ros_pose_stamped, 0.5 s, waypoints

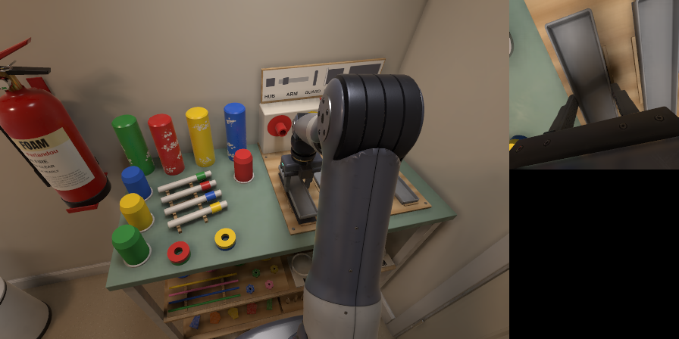R 507 -105 57, 1 0 -100, 1 -100 0, 57. Base. Head -12 44. Camera 22 136 637, 70 -15 -70, -21 -98 0
pose: {position: {x: 0.5066, y: -0.1047, z: 0.0573}, orientation: {x: -1.000, y: -0.005, z: -0.004, w: 0.002}}
gripper: {position: 0.0573}
base: {forward: 0.0000, left: 0.0000, turn_left: 0.000}
head: {pan: -0.210, tilt: 0.768}

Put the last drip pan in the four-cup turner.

pose: {position: {x: 0.5070, y: -0.1079, z: 0.0507}, orientation: {x: -1.000, y: -0.005, z: -0.005, w: 0.000}}
gripper: {position: 0.0534}
base: {forward: 0.0000, left: 0.0001, turn_left: 0.000}
